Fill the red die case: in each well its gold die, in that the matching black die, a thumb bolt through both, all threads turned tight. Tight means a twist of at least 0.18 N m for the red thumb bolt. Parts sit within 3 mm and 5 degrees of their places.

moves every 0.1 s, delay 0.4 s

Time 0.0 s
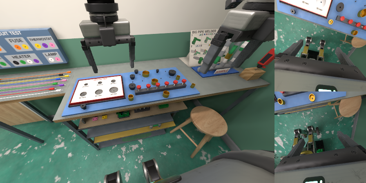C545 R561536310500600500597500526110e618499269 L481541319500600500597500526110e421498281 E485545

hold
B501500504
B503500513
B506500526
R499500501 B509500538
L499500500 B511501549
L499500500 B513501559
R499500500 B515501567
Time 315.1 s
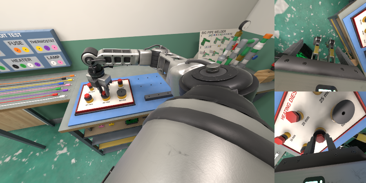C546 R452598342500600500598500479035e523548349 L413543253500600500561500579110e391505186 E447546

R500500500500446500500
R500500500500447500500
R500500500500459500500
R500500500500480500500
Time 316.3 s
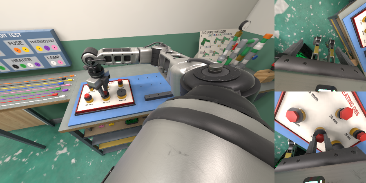C546 R452598342500600500539500592024e524546349 L413543253500600500561500579110e391505186 E447546

R500500500500540500500
R500500500500549500500
R500500500500551500500e499500500
R500500501500551500500
R500500501500551500500
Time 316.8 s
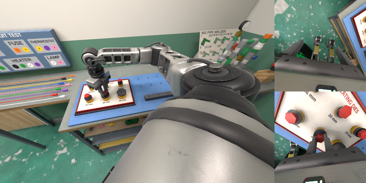C546 R452598342500600500551500586024e524546349 L413543253500600500561500579110e391505186 E447546

R500500501500551500500
R500500501500550500500
R500500500500550500500
R500500500500551500500
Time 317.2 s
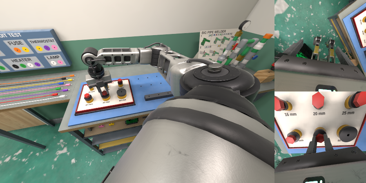C546 R452598342500600500596500528024e524547349 L413543253500600500561500579110e391505186 E447546

R501500500500551500500
R501500501500551500500
R501500500500551500500
R501500500500551500500
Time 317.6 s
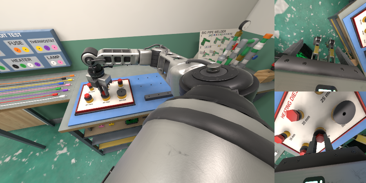C546 R452598342500600500584500446024e523549349 L413543253500600500561500579110e391505186 E447546

R501500500500551500500
R501500500500551500500
R501500500500550500500
R501500500500550500500
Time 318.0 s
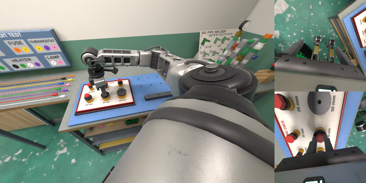C546 R452598342500600500532500405024e523550348 L413543253500600500561500579110e391505186 E447546

R501500500500551500500
R501500500500551500500
R501500500500551500500e500501500
R501500500500551500500
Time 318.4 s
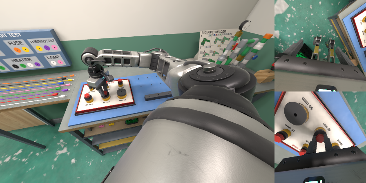C546 R452598342500600500449500414024e523553347 L413543253500600500561500579110e391505186 E447546

R501500500500551500500
R500500500500550500500
R500500500500550500500
R500500500500548500500
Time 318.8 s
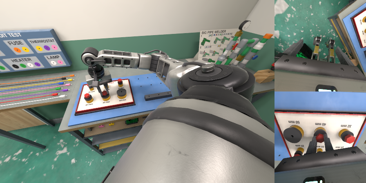C546 R456599343500600500404500473024e527555349 L418544254500600500560500580110e397506187 E447546

R500500500500530500500
R500500500500511500500
hold
R500500500500502500500
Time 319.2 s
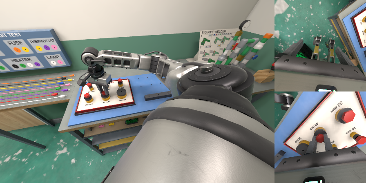C546 R456599343500600500408500538024e527556348 L418544254500600500560500580110e397506187 E447546

hold
R500500500500501500517
hold
hold
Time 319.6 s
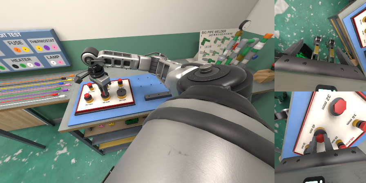C546 R456599343500600500421500561024e527557348 L418544254500600500560500580110e397506187 E447546

R500500500500501500500
R500500500500497500500
R500499500500477500500
R500498500500456500500
R500498500500447500500
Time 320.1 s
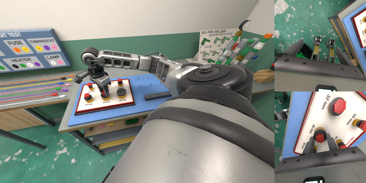C546 R456599343500600500421500561041e527557348 L418544254500600500560500580110e397506187 E447546

R500497500500446500500
R501498500500446500500
R500496500500449500500
R500488500500468500500
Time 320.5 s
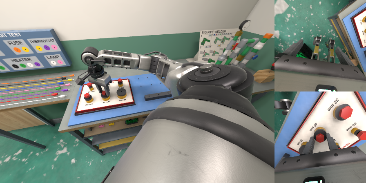C546 R456599343500600500402500522041e527555349 L418544254500600500560500580110e397506187 E447546

R502481500500487500500
R516480502500491500500
R532485504500487500500
R545492506500485500500
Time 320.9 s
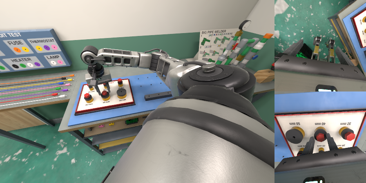C546 R456597343500600500414500449041e527553350 L418544254500600500560500580110e397506187 E447546

R550497506500484500500
R552500507499483500500
R553501507499483500500
R553501506500484499500
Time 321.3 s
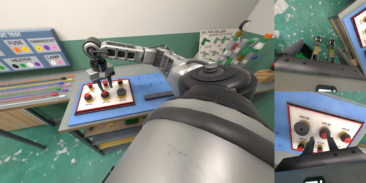C546 R466589344500600500425500434041e540548351 L418544254500600500560500580110e397506187 E447546

R552501506500484499500
R552501507500483500500
R553501507500483500500
R553500507500483500500
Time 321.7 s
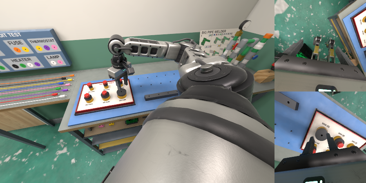C546 R489589347500600500444500417041e564540346 L418544254500600500560500580110e397506187 E447546

R552501507500483499500
R552501507500484499500e529472462
R553501507499484500500e525477461
R553501507500483500500e522481461
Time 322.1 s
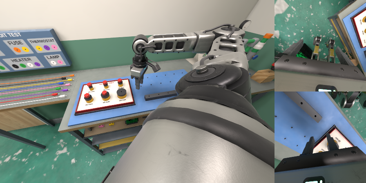C546 R512590349500600500466500406041e584523332 L418544254500600500560500580110e397506187 E447546

R553501507500483500500
R552501507500483500500
R552501506500483499500
R552500506500482499500
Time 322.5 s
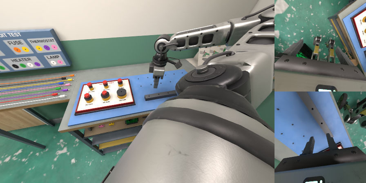C546 R532590352500600500487500401041e593514319 L418544254500600500560500580110e397506187 E447546

R552500507500483500500
R553501507500483500500e508504479
R552502507500483499500e507507483
R547501506500483499500
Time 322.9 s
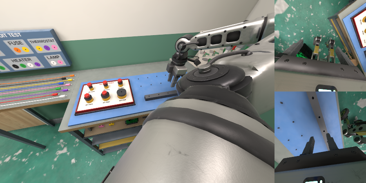C546 R558591355500600500516500401041e600508301 L418544254500600500560500580110e397506187 E447546

R542500505500483500500
R534500504500482500500
R526501503500483499500
R517501503500486499500
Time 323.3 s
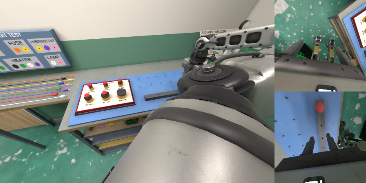C546 R581591358500600500540500408041e603510294 L418544254500600500560500580110e397506187 E447546

R511500502500489499500
R505500501500494500500
hold
hold
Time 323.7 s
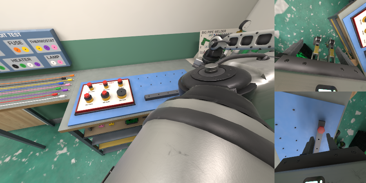C546 R595591359500600500562500421041e604512292 L418544254500600500560500580110e397506187 E447546

hold
hold
R500505500
R500511500500501500500
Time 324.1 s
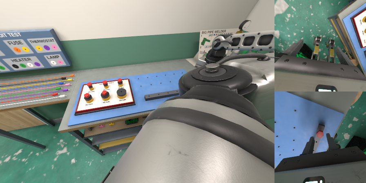C546 R597591360500600500567500426041e604513292 L418544254500600500560500580110e397506187 E447546

R500516500
R500516500
R500513500
R500509500
hold
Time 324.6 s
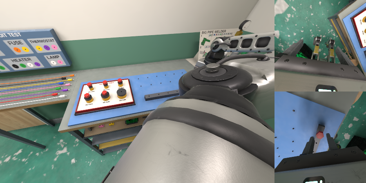C546 R597595360500600500567500426041e604513293 L418544254500600500560500580110e397506187 E447546

R500501500
hold
hold
R500500500500500500460
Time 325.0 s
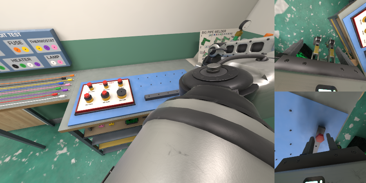C546 R597600360500600500567500426041e604515294 L418544254500600500560500580110e397506187 E447546

hold
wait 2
R500494500
R500484500e501497494
R493478499500497500500e500494494
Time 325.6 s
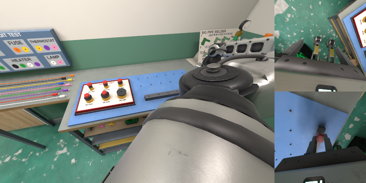C546 R597600360500600500567500426024e604515294 L418544254500600500560500580110e397506187 E447546

R480477497500491500500e499492495
R463482496500486501500e498493499
R454489495500483500500e498496504
R448495495500482500500
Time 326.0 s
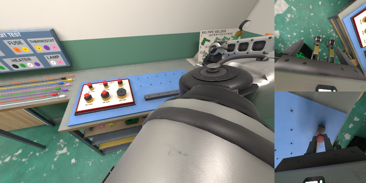C546 R597595359500600500567500426024e604513292 L418544254500600500560500580110e397506187 E447546

R447498495500482500500
R447499495499482500500
R446498494499482501500
R446498494500482501500
